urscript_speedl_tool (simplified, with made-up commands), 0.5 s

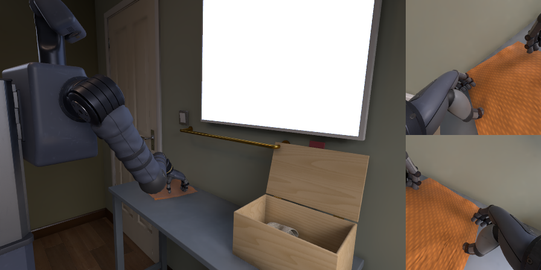R -135 475 1165, -5 99 14, 84 -3 54, 56, tips 15 11 124, 21 82 125, 4 82 126, -13 83 122, -27 85 110. L -244 476 1330, 10 99 -10, -84 3 -55, 56, tips 15 -11 124, 21 -83 125, 4 -83 125, -13 -83 122, -28 -85 110. Camera 506, 0 15 99, 100 -1 0

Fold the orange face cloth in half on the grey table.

right: speedl(in_tool([-0.006, -0.001, 0.022, 0.00, 0.00, 0.00]), a=5)
right: rq_move(106)
right: set_thumb([0.000, 0.000, 0.000])
right: set_index([0.000, 0.000, 0.000])
right: set_middle([0.000, 0.000, 0.000])
right: set_ring([0.000, 0.000, 0.000])
right: set_little([0.000, 0.000, 0.000])
left: speedl(in_tool([-0.002, -0.001, 0.019, 0.01, 0.00, 0.01]), a=5)
left: rq_move(105)
left: set_thumb([0.000, 0.000, 0.000])
left: set_index([0.000, 0.000, 0.000])
left: set_middle([0.000, 0.000, 0.000])
left: set_ring([0.000, 0.000, 0.000])
left: set_little([0.000, 0.000, 0.000])
